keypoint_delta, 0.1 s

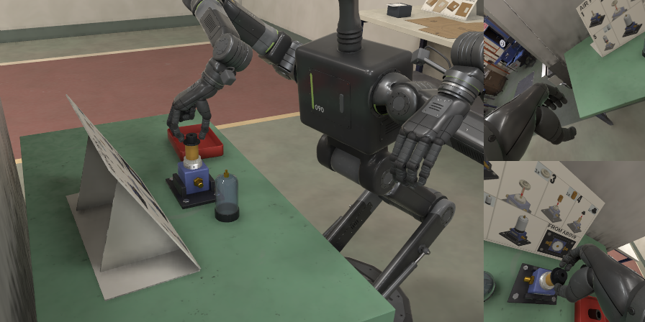R -124 495 1114, 0 100 1, -99 0 -10, 34, tips 15 22 124, 24 71 125, 6 71 125, -10 41 64, -21 38 57. L 297 410 768, 0 100 0, 82 0 57, 52, tips 15 -13 124, 21 -80 125, 4 -80 125, -12 -81 122, -28 -83 109. Base. Camera 652, 0 45 89, 100 0 0

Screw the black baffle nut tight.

R500500501494499529508500470t500500500i500500500m500500500r500500501l500501501 L500500501504499501497499496t501500500i500500500m500500500r500501500
